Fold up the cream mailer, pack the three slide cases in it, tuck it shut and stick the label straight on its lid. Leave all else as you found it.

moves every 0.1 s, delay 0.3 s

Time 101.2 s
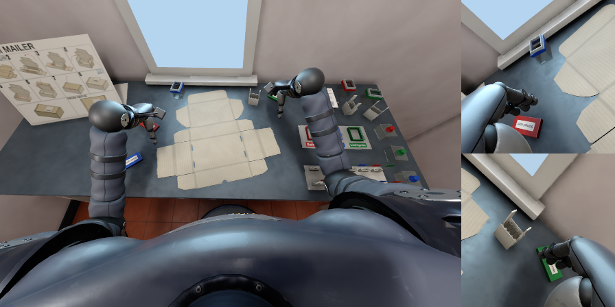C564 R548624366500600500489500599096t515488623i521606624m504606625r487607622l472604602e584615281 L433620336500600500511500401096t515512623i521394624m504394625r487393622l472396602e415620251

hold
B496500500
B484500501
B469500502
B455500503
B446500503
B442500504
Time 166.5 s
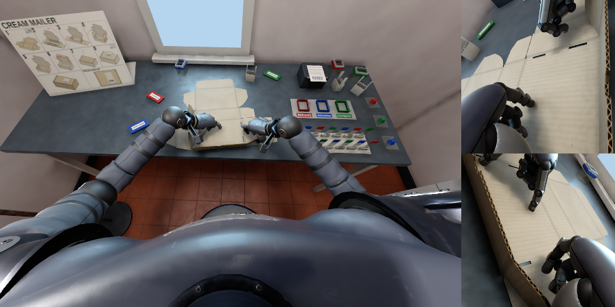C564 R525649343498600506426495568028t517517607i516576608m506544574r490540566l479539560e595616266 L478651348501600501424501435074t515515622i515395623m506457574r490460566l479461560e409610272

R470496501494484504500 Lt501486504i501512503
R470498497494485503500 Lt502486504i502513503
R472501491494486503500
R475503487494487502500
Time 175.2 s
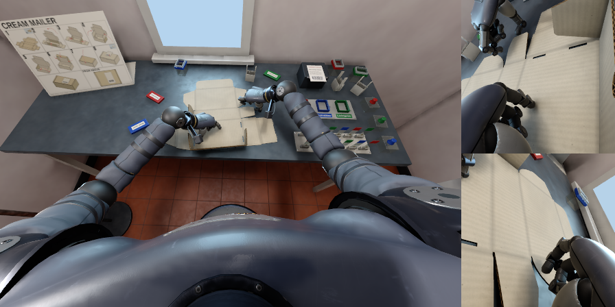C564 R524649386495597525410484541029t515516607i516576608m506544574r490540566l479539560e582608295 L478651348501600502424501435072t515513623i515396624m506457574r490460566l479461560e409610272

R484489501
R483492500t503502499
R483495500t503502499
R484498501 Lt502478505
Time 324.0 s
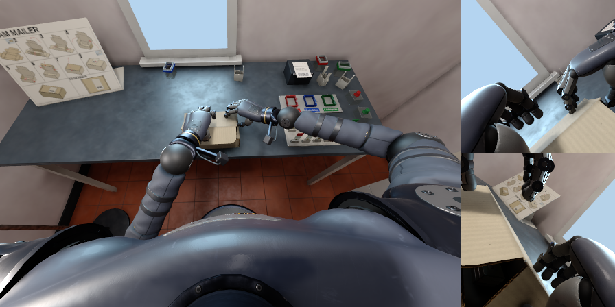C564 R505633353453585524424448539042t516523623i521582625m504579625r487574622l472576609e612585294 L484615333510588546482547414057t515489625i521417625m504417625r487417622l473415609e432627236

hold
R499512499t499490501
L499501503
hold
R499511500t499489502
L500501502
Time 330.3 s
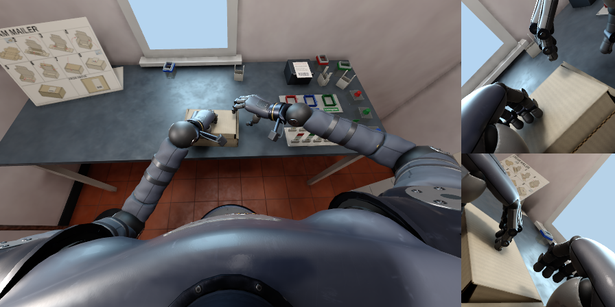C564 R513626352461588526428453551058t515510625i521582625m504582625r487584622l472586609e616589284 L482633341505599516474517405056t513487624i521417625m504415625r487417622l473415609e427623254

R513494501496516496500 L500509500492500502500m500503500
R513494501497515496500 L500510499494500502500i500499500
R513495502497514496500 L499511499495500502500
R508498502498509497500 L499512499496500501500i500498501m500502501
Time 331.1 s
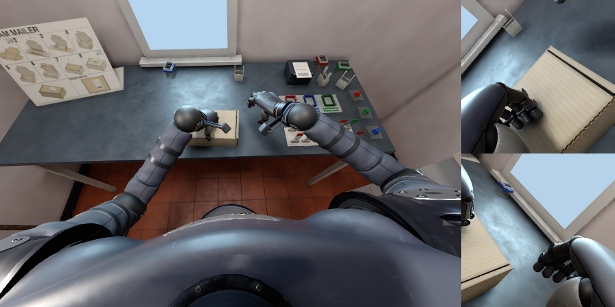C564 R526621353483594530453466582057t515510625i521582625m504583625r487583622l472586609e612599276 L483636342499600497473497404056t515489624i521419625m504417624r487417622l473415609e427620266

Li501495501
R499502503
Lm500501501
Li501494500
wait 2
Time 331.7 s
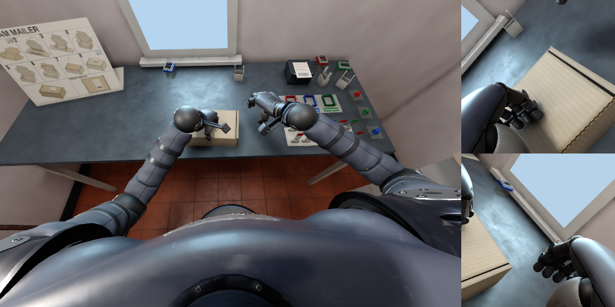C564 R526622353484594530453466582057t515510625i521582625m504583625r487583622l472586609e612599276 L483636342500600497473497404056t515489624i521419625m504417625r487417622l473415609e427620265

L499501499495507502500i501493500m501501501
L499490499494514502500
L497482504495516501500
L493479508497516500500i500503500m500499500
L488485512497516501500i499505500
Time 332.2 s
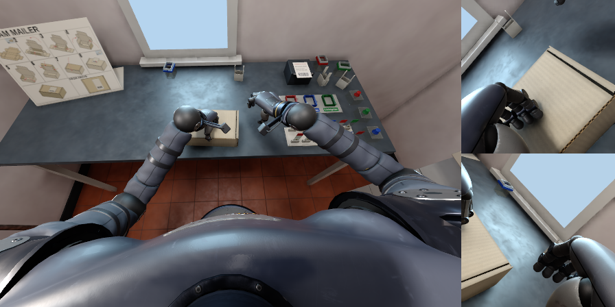C564 R526622353484594530453466582057t515510625i521582625m504583625r487583622l472586609e612600276 L482636341498600496470495405058t515489624i521416625m504417625r487417622l473415609e426619266

L484491515497516501500m499499499
L482493518498516500500
L481494519498516500500
L480495520498516500500
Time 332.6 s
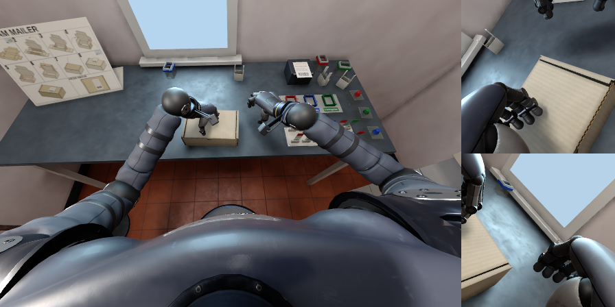C564 R526622353484594530453466582057t515510625i521582625m504583625r487583622l472586609e612599276 L479629344495599491448490415058t515489624i521415625m505417626r487417622l473415609e422614274

L481495519498516500500
L480495519498516500500
L480495519497516501500
L481495519497516501500
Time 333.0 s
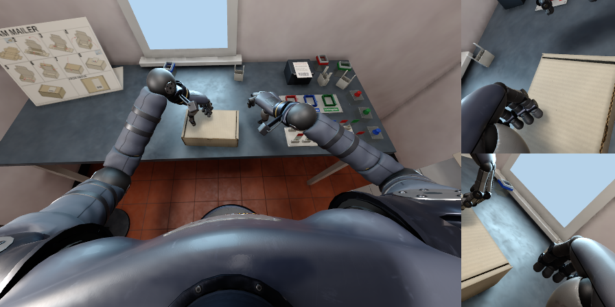C564 R526622353484594530453466582057t515510625i521582625m504583625r487583622l472586609e612599276 L471626351492599489429487430057t515489624i521417625m504417625r487417622l473415609e417607281

L483495518498515500500
L489496511499510500500
hold
hold
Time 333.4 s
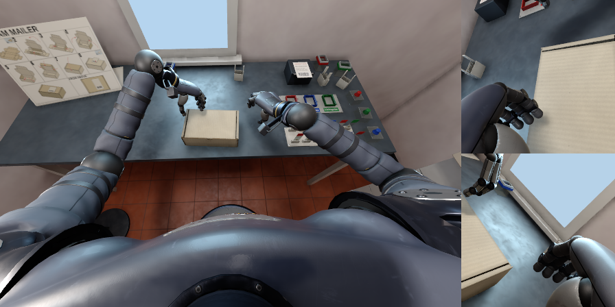C564 R526622353484594530453466582057t515510625i521582625m504583625r487583622l472586609e612599276 L462623360488598487414483452057t515489624i521417625m504417625r487417622l473415609e415597291

hold
hold
hold
L500500498
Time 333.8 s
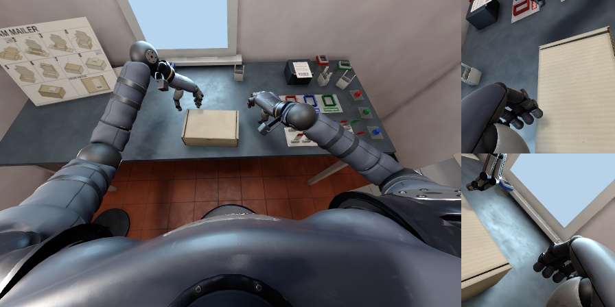C564 R526622353484594530453466582057t515510625i521582625m504583625r487583622l472586609e612599276 L460623362487598487411483458057t515489624i521417625m504417625r487417622l473415609e415596292

hold
hold
hold
hold
Rt500498500i500503500m500497499r500499500 L501500500
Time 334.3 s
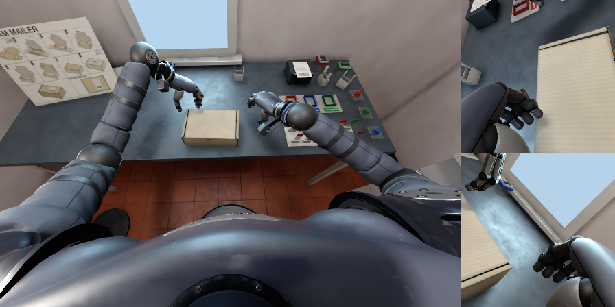C564 R526622353484594530453466582057t515510625i521582625m504583625r487583622l472586609e612599276 L460623362487598488411483458057t515489624i521417625m504417625r487417622l473415609e415596292

Rt500492501i498510501m500480490r500488497l501494501
Rt500485500i496515500m501465471r501465480l504474496
Rt500483499i495519498m502467457r502460460l507454474
Rm502482465r503472450l505461456
Rt500491498l503481460
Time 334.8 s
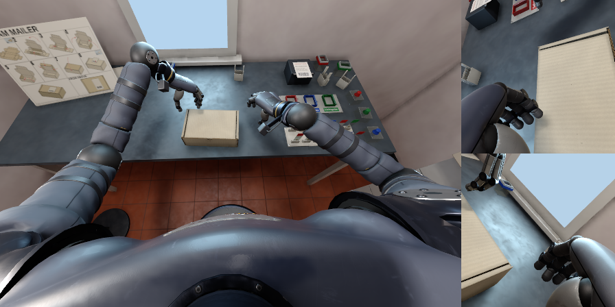C564 R526622353484594530453466582059t515503625i519592626m504561614r487568617l474576610e612599276 L460623362487598488411483458057t515489624i521417625m504417625r487417622l473415609e415596292

Rm500498493l500498478
Rm500500495r500501496l500501491
Rm500500496l500501496e502497502
Rr500500499l500501497e507489507
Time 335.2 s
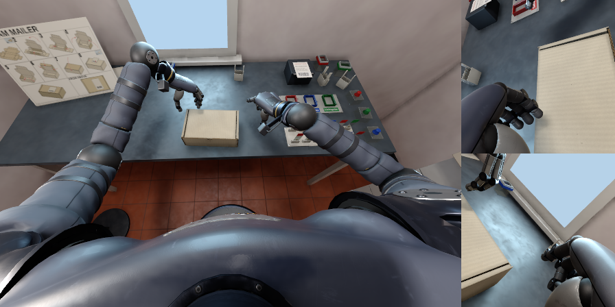C564 R526622353484594530453466582070t515489623i515605624m506543579r490540567l479538565e612599276 L460623362487598488411483458057t515489624i521417625m504417625r487417622l473415609e415596292

Re511481512
Re512477514
Re511476514
R500500500l501500500e509477513
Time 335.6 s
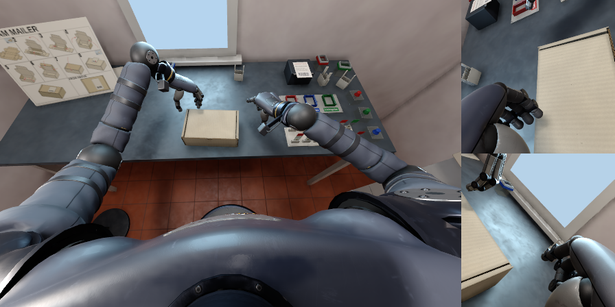C564 R526622353484594530453466582072t515488623i515605624m506543575r490540566l478539560e614595278 L460623362487598488411483458057t515489624i521417625m504417625r487417622l473415609e415596292

Re508478513
Re506482511
hold
hold
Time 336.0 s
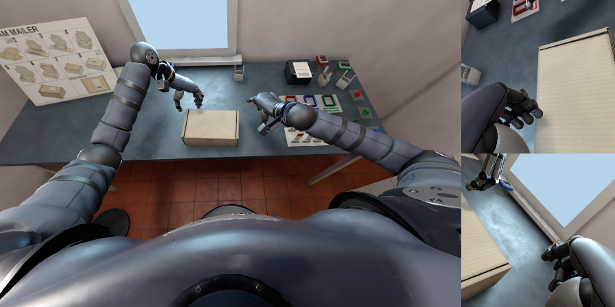C564 R526622353484594530453466582072t515488623i515605624m506543575r490540566l479539560e617588283 L460623362487598488411483458057t515489624i521417625m504417625r487417622l473415609e415597292

hold
R516502513504505499500t500512502i499493502
R532504527508511497500t500517502i499489502
R539505534510513496500t500515501i500489501 L500500500
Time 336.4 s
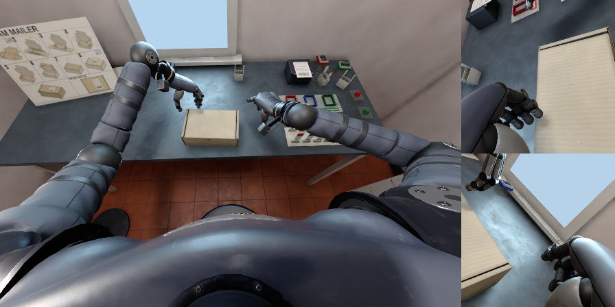C564 R526622353484594530453466582072t515488623i515605624m506543575r490540566l479539560e619583285 L460623362487598488411483458057t515489624i521417625m504417625r487417622l473415609e415596292

R539506535510513496500t500511500i500489500
R539506535510513495500t500510499i500490499e500504496
R538505535510513495500t500513500i500489500e498505498
R539504535510513496500t500512500i500489500e496507498
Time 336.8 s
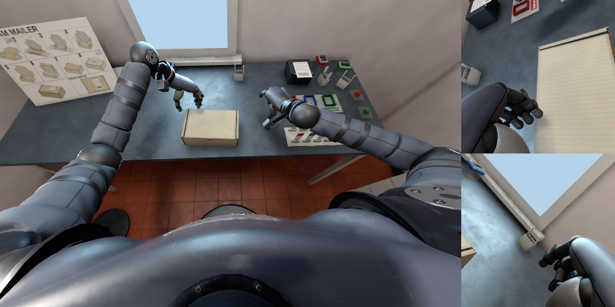C564 R539623365493591542464459584049t515504625i515593626m506543575r490540566l479539560e620584283 L460623362487598488411483458057t515489624i521417625m504417625r487417622l473415609e415596292

R539504534510513496500t500504500i500489500e494510499
R539503534511513495500t500502500i500495500e492511501
R539503534510513495500t500501500i500496500
R539503535510513496500t500502500
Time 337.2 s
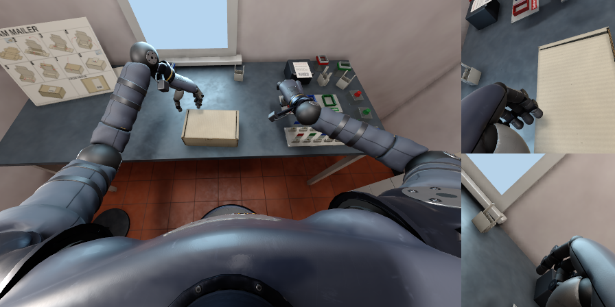C564 R559625382509583555479447582028t515518625i515578625m506543575r490540566l479539560e619587281 L460623362487598488411483458057t515489624i521417625m504417625r487417622l473415609e415596292

R538504534510513496500i500495499m500500499l500500499
R539504535510513495500i500499500m500501500
R538505536510513496500t501505499i501495499m500500499e478512515
R534511536508510497500t500501500i500501500m500500501
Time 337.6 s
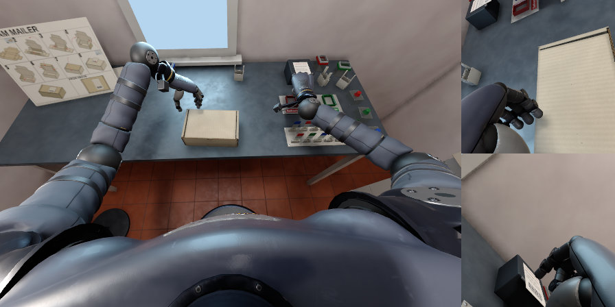C564 R576627397526573563490437577025t515519624i515574625m506543574r490540566l479539560e613593283 L460623362487598488411483458057t515489624i521417625m504417625r487417622l473415609e415596292

R529516534506507497500
R517513522l500500501
R505505508
R500499500
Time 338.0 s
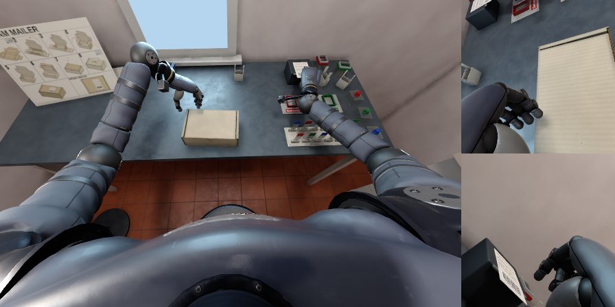C564 R592631412539564566498429570022t515521624i515573625m506543574r490540566l479539559e603598291 L460623362487598488411483458057t515489624i521417625m504417625r487417622l473415609e415596292

hold
hold
hold
hold
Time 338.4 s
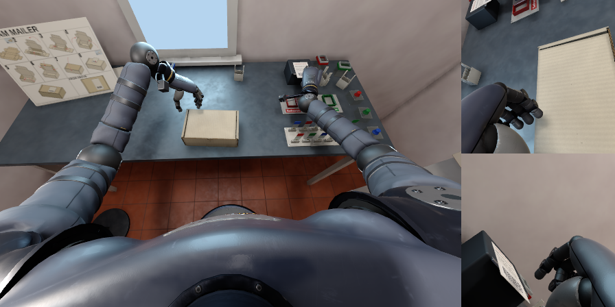C564 R593632414540563567498428569023t515520624i515574625m506543575r490540566l479539560e601598292 L460623362487598488411483458057t515489624i521417625m504417625r487417622l473415609e415597292

R500499499
hold
R500499499
hold
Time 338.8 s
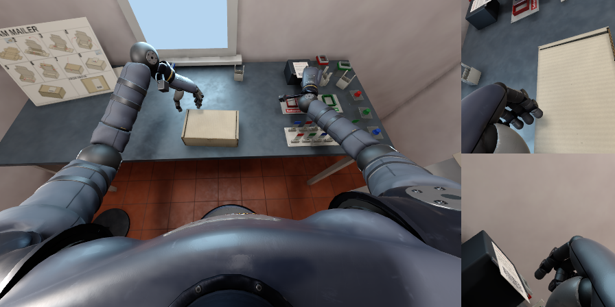C564 R593632414540563567498428569023t515520624i515574625m506543575r490540566l479539560e601598292 L460623362487598487411483458057t515489624i521417625m504417625r487417622l473415609e415596292

hold
R499505507t500506500i500496500
R498510514
R498511517
R499509516t500505500i500496500
